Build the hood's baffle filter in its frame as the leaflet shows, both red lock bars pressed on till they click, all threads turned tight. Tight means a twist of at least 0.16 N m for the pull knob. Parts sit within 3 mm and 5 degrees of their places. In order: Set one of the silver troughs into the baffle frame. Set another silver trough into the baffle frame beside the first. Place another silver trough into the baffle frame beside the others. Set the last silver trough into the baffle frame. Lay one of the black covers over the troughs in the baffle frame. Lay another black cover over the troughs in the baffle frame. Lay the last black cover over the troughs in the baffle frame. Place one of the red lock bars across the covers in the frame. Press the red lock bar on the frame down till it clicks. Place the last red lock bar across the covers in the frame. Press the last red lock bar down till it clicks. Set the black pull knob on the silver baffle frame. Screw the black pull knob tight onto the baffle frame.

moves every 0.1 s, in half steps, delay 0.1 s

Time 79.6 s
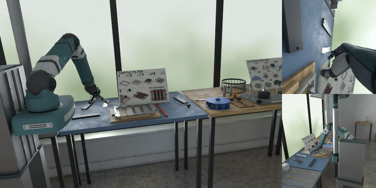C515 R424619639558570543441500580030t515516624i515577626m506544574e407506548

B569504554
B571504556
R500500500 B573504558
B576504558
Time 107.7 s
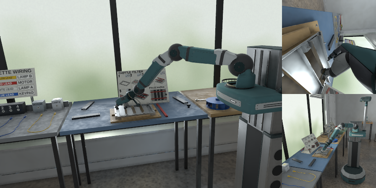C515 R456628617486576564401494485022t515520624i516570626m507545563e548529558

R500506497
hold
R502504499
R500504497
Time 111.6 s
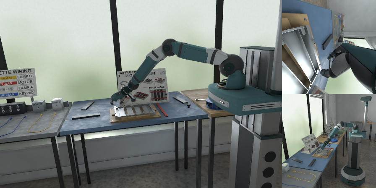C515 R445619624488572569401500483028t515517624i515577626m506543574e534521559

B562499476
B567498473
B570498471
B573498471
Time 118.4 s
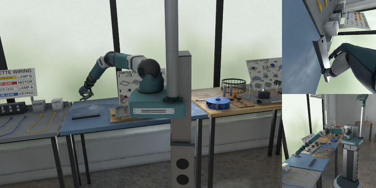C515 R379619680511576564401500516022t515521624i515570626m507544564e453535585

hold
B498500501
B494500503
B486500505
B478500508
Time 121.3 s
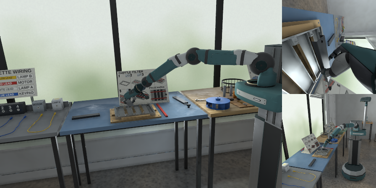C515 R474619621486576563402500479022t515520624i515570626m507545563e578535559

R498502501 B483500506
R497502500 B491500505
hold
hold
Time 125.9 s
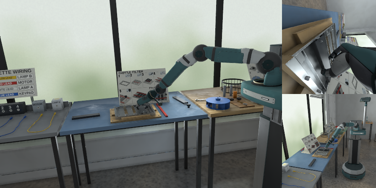C515 R494632623489577563401497485027t514517624i515574626m507545563e585531563

R502444490497502500500t501500500i500503499m500499508
R505438481490504498500m500500506
R510454461479510496500i500499500m500500505
R515476445471514495500
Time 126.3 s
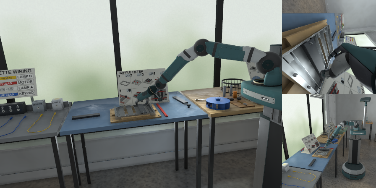C515 R494621620490580560401497487030t515516624i515578625m507543571e586520561

R518490437468518498500
R517494438468520498500
R516498441468522498500
R515498442469522499500
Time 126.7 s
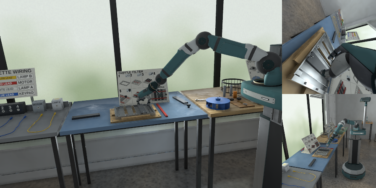C515 R498619607498591541400497501029t515516624i515577625m507543574e587512557

R516498443470524501500
R517498445471524503500
R516500446473524504500
R514500447473526504500
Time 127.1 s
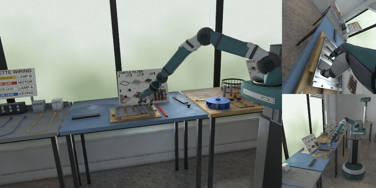C515 R502619595502598522402498518029t515516624i515577625m507543574e588507553

R515498449474526506500
R517498451475526507500
R517500451476526509500
R515502449476528509500
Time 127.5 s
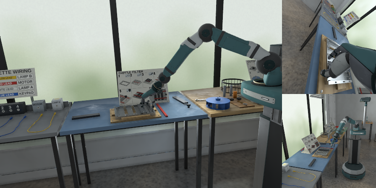C515 R505619584499600504407498537029t515516624i515577625m507543574e589502549

R517500448475528510500
R519500447476526512500
R520500445477526513500
R519502447478526515500
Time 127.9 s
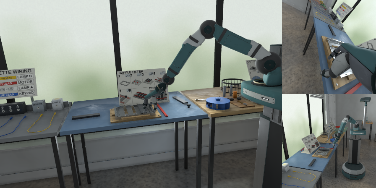C515 R508619574492599490415498553029t515516624i515577625m507543574e590499547

R519502444477524516500
R522502441478524518500
R522502438477522519500
R524504434476520522500
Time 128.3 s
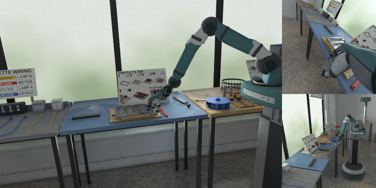C515 R511619562477595477426499567029t515516624i515577625m507543574e591496543

R523504433478518523500
R525504429476516524500
R523504430478512523500
R521504434480510523500
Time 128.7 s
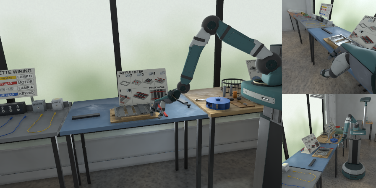C515 R516619549459585466436499577029t515516624i515577625m507543574e590495538

R517504448484506518500
R513504462488504514500
R507502477493502508500
hold
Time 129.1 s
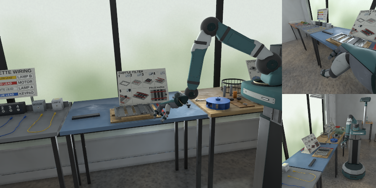C515 R519620537446573459440500580029t515516624i515577625m507543574e587498533

hold
hold
B500500501
B500500510
B500500524
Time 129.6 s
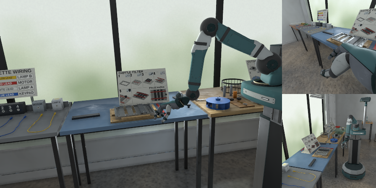C515 R519620536445573459440500580029t515516624i515577625m507543574e587498532

B500500535
B500500532
R500500500 B500500518
B503500502
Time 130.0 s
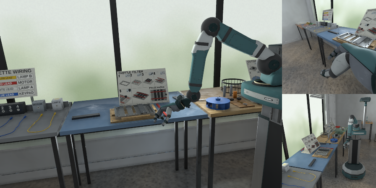C515 R518619523449573454433500575029t515516624i515577625m507543574e586498525

B509500492
B516500486
B523500481
B530499476
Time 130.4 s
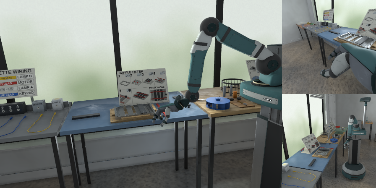C515 R514619525448573455435500576029t515516624i515577625m507543574e581498526

R500500503 B536499471
B542499467
B548498464
B554498459
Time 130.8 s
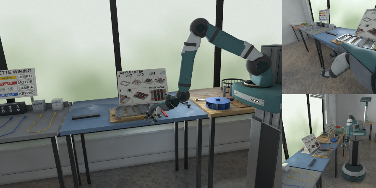C515 R500619535444573460442500581029t515516624i515577625m507543574e566498530

B559498456
B563497453
B566497448
B569496447
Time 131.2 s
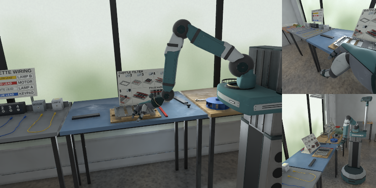C515 R480619551440573468453500588029t515516624i515577625m507543574e543498538

B573496445
R500500503 B575496443
B576496443
B577496441
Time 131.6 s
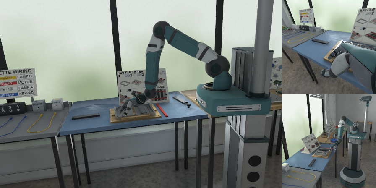C515 R460619571436573477466500594029t515516624i515577625m507543574e524498548

B578496441
B577495441
B576495442
B575496444
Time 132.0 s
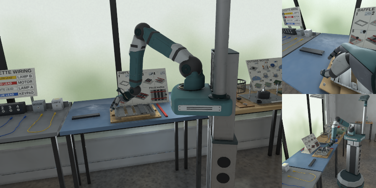C515 R439619604432573490485500599029t515516624i515577625m507543574e494498571

B572496448
B569496448
B566496450
B562497454
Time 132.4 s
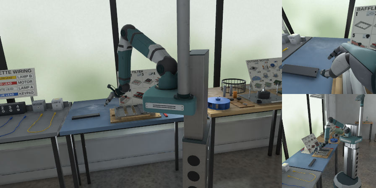C515 R427619628432573499498500600029t515516624i515577625m507543574e480498586

R500500500 B557497458
B552498461
B547498465
B541498469
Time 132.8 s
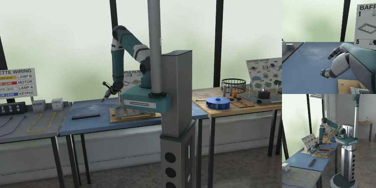C515 R418620656432573508512500599029t515516624i515577625m507543574e464498607

B535498473
B529499480
R500498497 B522499486
B515499490
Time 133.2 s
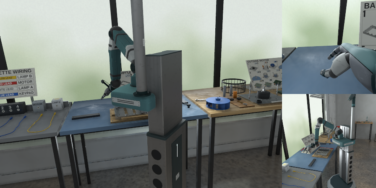C515 R416620670433573513520500598029t515516624i515577625m507543574e458498618

B508499494
hold
hold
hold
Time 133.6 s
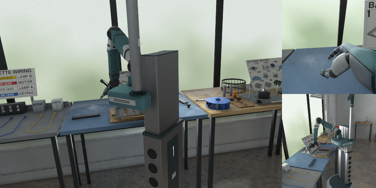C515 R414619673433573514521500598029t515516624i515577625m507543574e456498619

hold
hold
hold
hold
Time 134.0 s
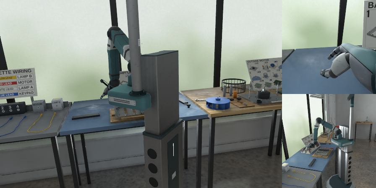C515 R415619673433573514521500598029t515516624i515577625m507543574e457498619

hold
hold
R491500479500496500500t500494500i500506500
R482500455500492500500
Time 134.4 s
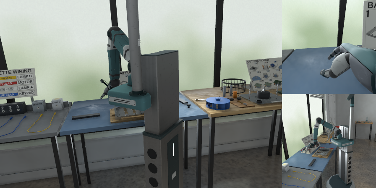C515 R415619673433573514521500598029t515516624i515577625m507543574e457498619

R471500429500486500500
R464500414500484500500
R458500403500480500500
R455500400498480501500
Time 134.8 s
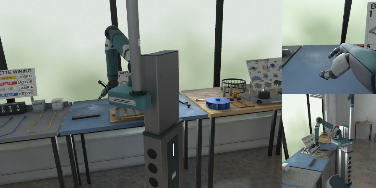C515 R410619660432573509513500599038t515511624i515583625m507543574e452496616

R454500398500478503500
R454500398501476502500
R454502398500476500500
R454502398498476501500
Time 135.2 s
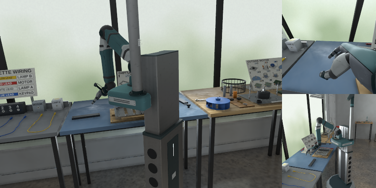C515 R400619638431573497495499600038t515511624i515583625m507543574e442496606

R456508404498476501500
R462516415498478501500
R473528444498486501500
R487534474
